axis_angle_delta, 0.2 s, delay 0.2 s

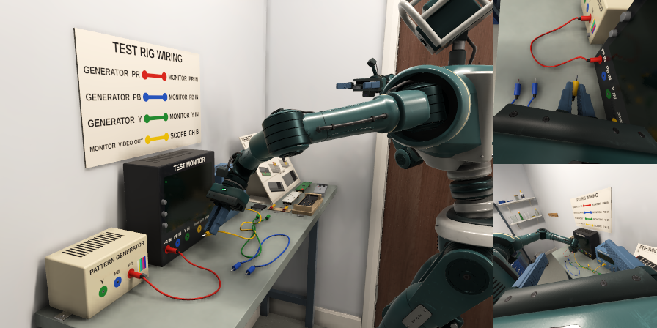R 380 -169 466, 28 96 -7, 96 -28 0, 110. L 474 453 82, 3 64 -77, 100 -5 -1, 11. Base. Camera -154 1065 427, 63 -75 -19, -77 -64 1

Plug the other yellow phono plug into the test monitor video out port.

right position: 0.0 0.0 0.0
left position: 2.0 -5.4 0.8; rotation: 0.00 0.00 -1.00 28.5; gripper: 0.0
base: 0.0 0.0 0.0
